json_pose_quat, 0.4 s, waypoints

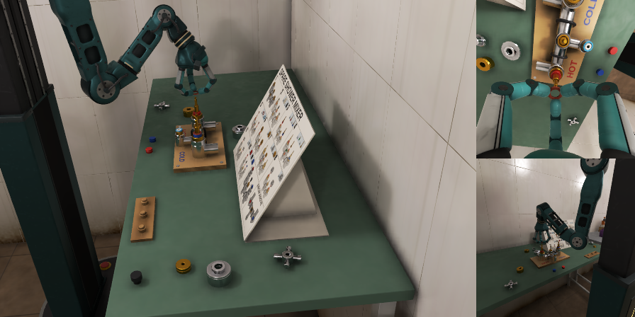R 358 127 997, 1 0 -100, -97 24 -1, 19, tips 0 -19 136, 15 9 136, -15 9 136. Base. Camera 519 -1223 1544, -3 86 -50, 100 0 -5
{"arm": {"position": [0.358, 0.127, 0.997], "rotation": [0.003, -0.618, 0.786, -0.001], "gripper": 0.019, "thumb": [0.000, -0.019, 0.136], "index": [0.015, 0.009, 0.136], "middle": [-0.015, 0.009, 0.136]}, "base": [0.000, 0.000, 0.000]}

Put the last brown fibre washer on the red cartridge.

{"arm": {"position": [0.357, 0.126, 0.990], "rotation": [-0.008, -0.618, 0.786, -0.009], "gripper": 0.004, "thumb": [0.000, -0.016, 0.134], "index": [0.011, 0.006, 0.134], "middle": [-0.011, 0.007, 0.134]}}
